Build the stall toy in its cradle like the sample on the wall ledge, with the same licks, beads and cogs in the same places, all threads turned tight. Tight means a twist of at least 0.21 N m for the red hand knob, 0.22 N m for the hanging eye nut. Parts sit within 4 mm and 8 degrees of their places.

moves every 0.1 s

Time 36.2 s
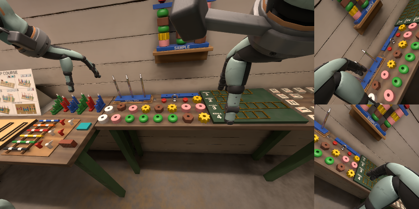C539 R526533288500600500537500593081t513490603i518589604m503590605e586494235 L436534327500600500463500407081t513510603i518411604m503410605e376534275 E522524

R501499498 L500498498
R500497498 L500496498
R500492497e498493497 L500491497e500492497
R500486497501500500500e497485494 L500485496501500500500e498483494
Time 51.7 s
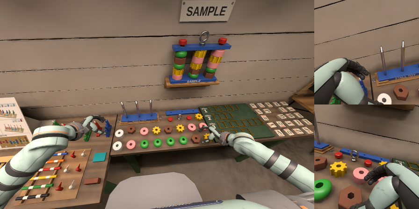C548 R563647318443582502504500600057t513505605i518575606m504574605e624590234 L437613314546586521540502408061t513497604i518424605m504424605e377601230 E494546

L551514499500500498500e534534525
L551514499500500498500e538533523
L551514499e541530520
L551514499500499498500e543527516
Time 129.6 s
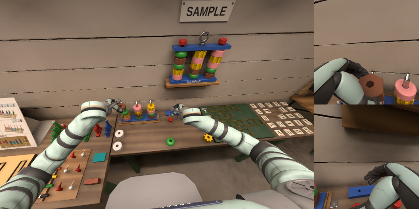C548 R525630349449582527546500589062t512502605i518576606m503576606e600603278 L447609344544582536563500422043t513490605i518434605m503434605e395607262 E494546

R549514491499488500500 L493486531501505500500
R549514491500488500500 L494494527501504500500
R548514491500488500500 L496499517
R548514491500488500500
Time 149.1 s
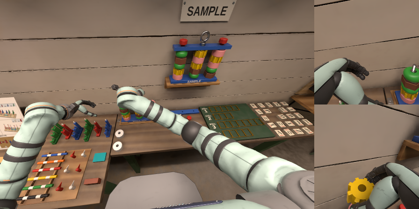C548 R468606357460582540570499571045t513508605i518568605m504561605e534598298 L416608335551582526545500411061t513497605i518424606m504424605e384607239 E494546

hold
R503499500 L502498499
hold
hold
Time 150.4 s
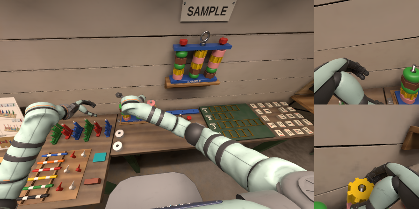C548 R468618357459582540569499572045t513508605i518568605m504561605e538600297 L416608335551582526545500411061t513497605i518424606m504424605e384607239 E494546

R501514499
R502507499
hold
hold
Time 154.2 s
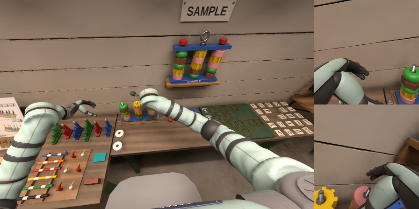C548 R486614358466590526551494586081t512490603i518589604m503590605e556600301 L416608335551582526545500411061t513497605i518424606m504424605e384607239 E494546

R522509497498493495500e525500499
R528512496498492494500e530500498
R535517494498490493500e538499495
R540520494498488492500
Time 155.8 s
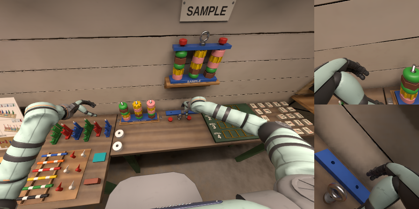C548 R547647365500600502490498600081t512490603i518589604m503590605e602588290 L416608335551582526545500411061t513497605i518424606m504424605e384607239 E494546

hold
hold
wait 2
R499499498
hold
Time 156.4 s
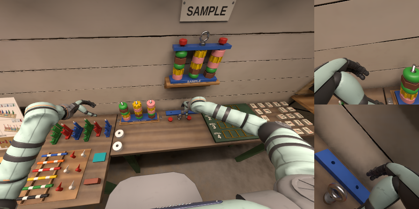C548 R547647365500600502490498600081t512490603i518589604m503590605e602588290 L416608335551582526545500411061t513497605i518424606m504424605e384607239 E494546

hold
hold
R500498499
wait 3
R500508500
R500517501
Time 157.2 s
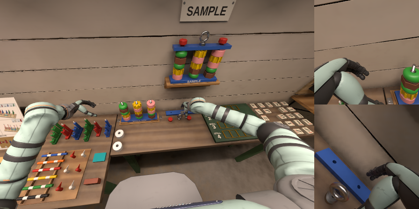C548 R546650365500600502490498600081t512490603i518589604m503590605e601589290 L416608335551582526545500411061t513497605i518424606m504424605e384607239 E494546

R501519501
R501517499
R500511495
R501505491
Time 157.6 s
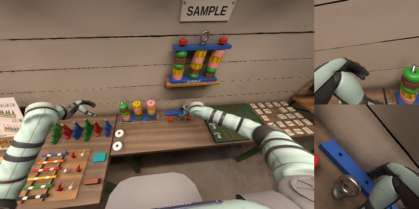C548 R546657364500600502491498600081t512490603i518590604m503590605e599592289 L416608335551582526545500411061t513497605i518424606m504424605e384607239 E494546

R501501489
R502499488i499499500e505498497
R502499492
hold
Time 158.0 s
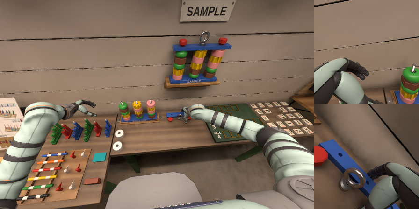C548 R547657361500600502490498600081t512489603i518589604m503590605e601592288 L416608335551582526545500411061t513497605i518424606m504424605e384607239 E494546

hold
hold
hold
R500498501t500510502i500490502m500494500
R499498503t500516502i500484502m500489500
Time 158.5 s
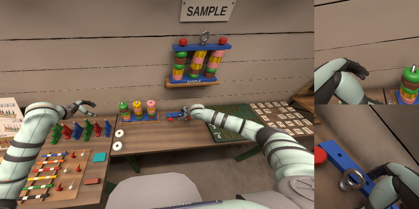C548 R547657361500600502490498600078t513494604i517584605m503586605e601592288 L416608335551582526545500411061t513497605i518424606m504424605e384607239 E494546

R499499503t500515501i500490501m500489500
R500499502t500510500i500503500m500488500
R500498502t500507500m500488500
R500498503t500501500i500495500m500499500
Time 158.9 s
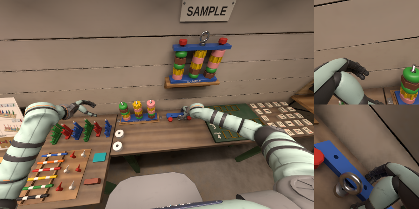C548 R547657363500600502490498600056t513508605i517583606m504572606e600592289 L416608335551582526545500411061t513497605i518424606m504424605e384607239 E494546

R500498503t500507500i500486500m500500499
R500498503t501515498i500482499m500498499
R500499503t501520496i500484498m500494499
R500499502t500496500i500503500m500496501
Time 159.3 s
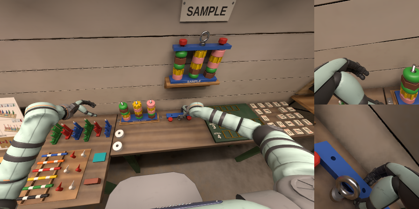C548 R547657365500600502490498600034t513520603i517565605m504569605e599592290 L416608335551582526545500411061t513497605i518424606m504424605e384607239 E494546

R500498502i500504500m500498501
R500498503t500489501
R500499503t500495500
R500499502t500499500i500499500
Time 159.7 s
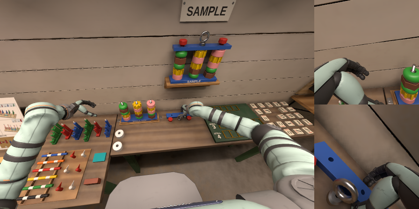C548 R546657366500600502491498600046t513510605i517569605m504568606e598592290 L416608335551582526545500411061t513497605i518424606m504424605e384607239 E494546

hold
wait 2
Rt500505500i500495500m500495500
hold
Rt500505500i500495500m500495500
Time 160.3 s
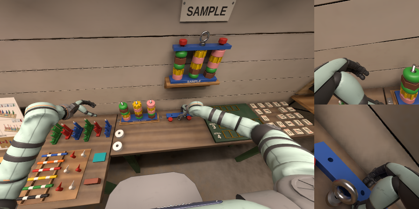C548 R546657366500600502490498600039t513513605i517564605m504565606e598592291 L416608335551582526545500411061t513497605i518424606m504424605e384607239 E494546

Rt500504500i500495500m500494500
Rt500504500i500495500m500494500
Rt500499500i501500500m500497500
Rt500507499i500497499m500499499
Rt501515497i500492498m500497498
Rt501521495i499488497m500495498
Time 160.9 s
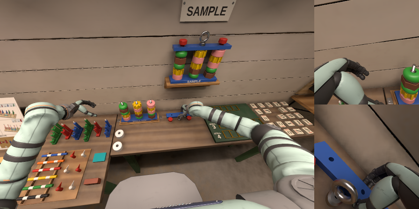C548 R546657366500600502491498600032t513516604i518560605m504561605e598592291 L416608335551582526545500411061t513497605i518424606m504424605e384607239 E494546

Rm500494498
R500491499t501519495i500487497m500492498
R500478499
R498468497
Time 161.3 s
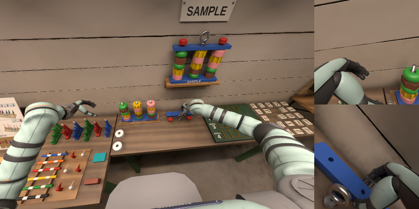C548 R546651366500600502491498600031t513517604i518560605m503560605e599590291 L416608335551582526545500411061t513497605i518424606m504424605e384607239 E494546

R494463492
R486463484
R478464476
R472467471e499492506
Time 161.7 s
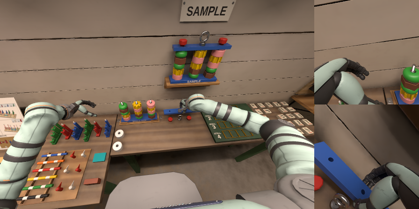C548 R539636359500600502491498600031t513517604i518560605m503560605e602586291 L416608335551582526545500411061t513497605i518424606m504424605e384607239 E494546

R468468469e494493510
R464470471
R462471475
R459472480
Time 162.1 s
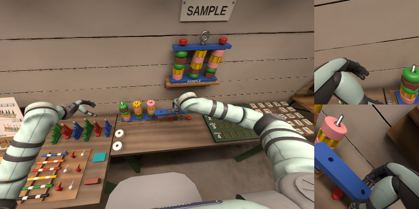C548 R523624347500600502491498600031t513517604i518560605m503560605e598584296 L416608335551582526545500411061t513497605i518424606m504424605e384607239 E494546

R456473484
R454473489
R453473495
R453474500
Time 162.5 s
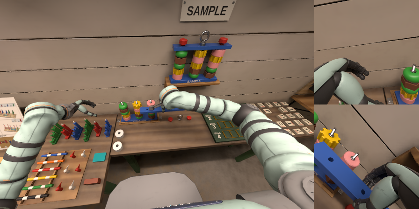C548 R503613344500600502491498600031t513517604i518560605m503560605e581582306 L416608335551582526545500411061t513497605i518424606m504424605e384607239 E494546

R454475505
R454479510
R454483514
R454489517
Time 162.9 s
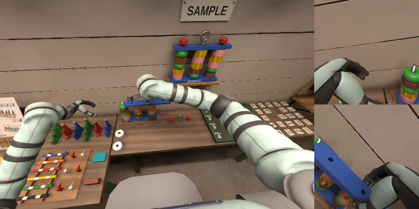C548 R482605349500600501491499600031t513517604i518560605m503560605e560576313 L416608335551582526545500411061t513497605i518424606m504424605e384607239 E494546

R456496520
R464500519
R474501514
R485501509
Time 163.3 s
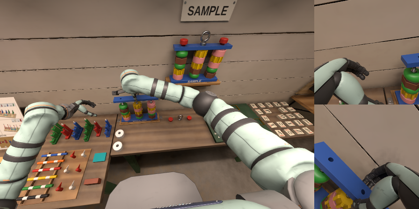C548 R468606357501600501491499600031t513517604i518560605m503560605e543573313 L416608335551582526545500411061t513497605i518424606m504424605e385607239 E494546

hold
Rt502520495i499488497
hold
hold
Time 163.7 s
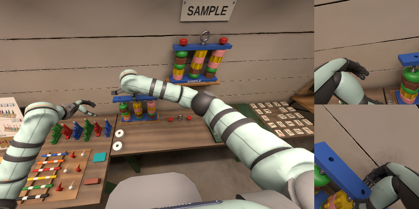C548 R467606357500600502490498600031t513517604i518560605m503560605e541573313 L416608335551582526545500411061t513497605i518424606m504424605e384607239 E494546

hold
hold
hold
R502498499
hold
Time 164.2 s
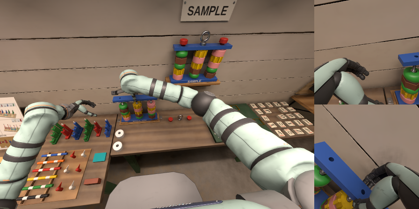C548 R467606357500600502490498600031t513517604i518560605m503560605e541573313 L416608335551582526545500411061t513497605i518424606m504424605e384607239 E494546

R502498499
hold
R501499499
R501502499501499500500
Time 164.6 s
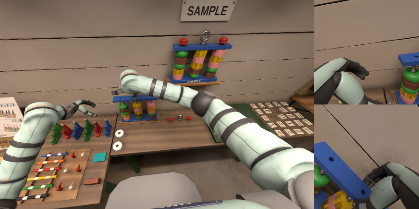C548 R467606358500600502490498600031t513517604i518560605m503560605e541573313 L416608335551582526545500411061t513497605i518424606m504424605e384607239 E494546

R502506500502499501500
R502507500
R502507499 L502498499
R501507499
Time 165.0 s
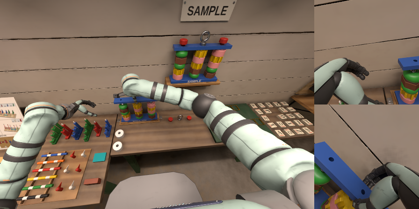C548 R467610358499600504490496599031t513517604i518560605m503560605e542575312 L416608335551582526545500411061t513497605i518424606m504424605e384607239 E494546

R501508499
R501510498
R501510498
R501506499
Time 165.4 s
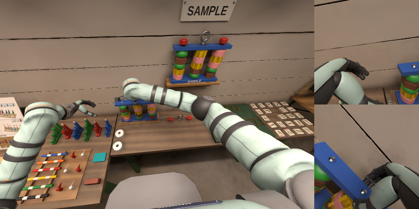C548 R467615358499600503490496599031t513517604i518560605m503560605e542577312 L416608335551582526545500411061t513497605i518424606m504424605e384607239 E494546

hold
hold
hold
Rt501510498i500494499m500496499
Rt501500500i500500501m500499500
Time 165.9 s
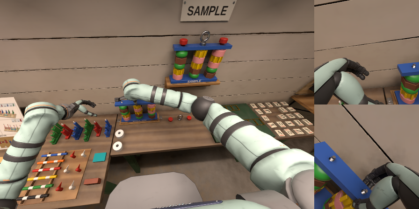C548 R467615358499600503490496599032t513516604i518560605m503560605e542577311 L416608335551582526545500411061t513497605i518424606m504424605e384607239 E494546

Rt500499500i500501500m500501500
Rt500499500i500501500m500502500
Rt500499500i500502500m500502500
Rt500498500i500503500m500503500
R502499499t500496500i500504500m500504500
Rt500497500m500504500
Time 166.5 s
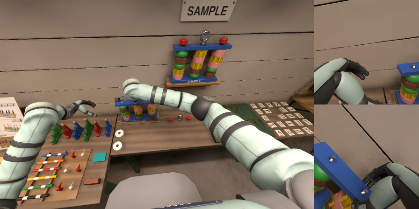C548 R467615358499600504490496599039t513513604i518564606m503564606e542577311 L416608335551582526545500411061t513497605i518424606m504424605e384607239 E494546

Rt500499500
hold
R501492499i500501500
R501481499e500490503
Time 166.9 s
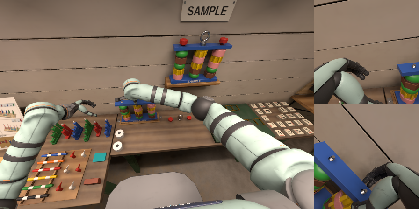C548 R467614358499600504490496599042t513511604i518566606m503567606e542577312 L416608335551582526545500411061t513497605i518424606m504424605e384607239 E494546

R504478497500499500500e504488504
R508483494500497500500
R517489489500494500500
R528495482499491500500
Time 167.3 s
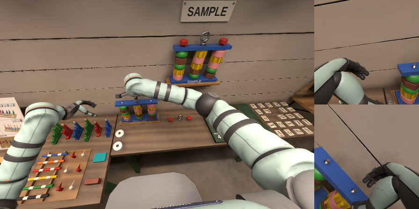C548 R471608356499600504485496599043t513511604i518566606m503567606e548575313 L416608335551582526545500411061t513497605i518424606m504424605e385607239 E494546

R538499477499488500500
R543502474499486499500
R545508474499485499500
R546514476499484499500
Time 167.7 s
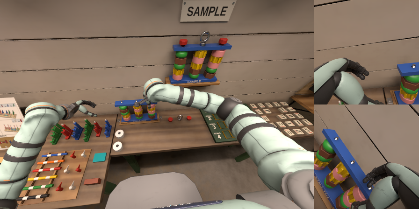C548 R488609345499600503465497594043t513511604i518566606m503567606e569579311 L416608335551582526545500411061t513497605i518424606m504424605e384607239 E494546

R543518481499484499500
R539523488499484499500
R535528495498484499500
R532532503499485499500
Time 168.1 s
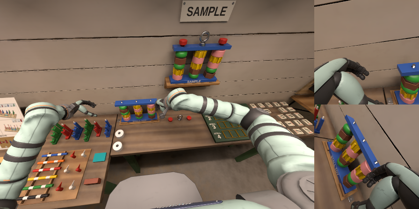C548 R504620340499600502444498583043t513511604i518566606m503567606e590584302 L416608335551582526545500411061t513497605i518424606m504424605e384607239 E494546

R530535510499485499500
R527538516499485499500
R524539520500485500500
R520538521500486500500
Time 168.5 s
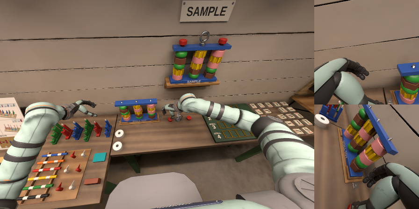C548 R516636347500600500426500568043t513511604i518566606m503567606e597586295 L416608335551582526545500411061t513497605i518424606m504424605e384607239 E494546

R516532518500488499500
R512523514500491499500
R507514508501495500500
R503505503501498500500
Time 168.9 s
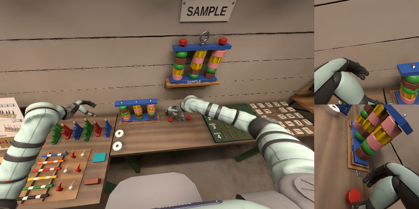C548 R522648353500600500418500557043t513511604i518566606m503567606e596588295 L416608335551582526545500411061t513497605i518424606m504424605e384607239 E494546

hold
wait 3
R500498499
hold
hold
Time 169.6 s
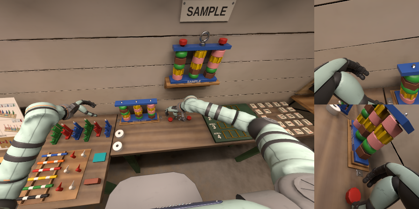C548 R522648354500600500418500557043t513511604i518566606m503567606e595588295 L416608335551582526545500411061t513497605i518424606m504424605e384607239 E494546

R500508498
R500517498
R500518499
R500515499
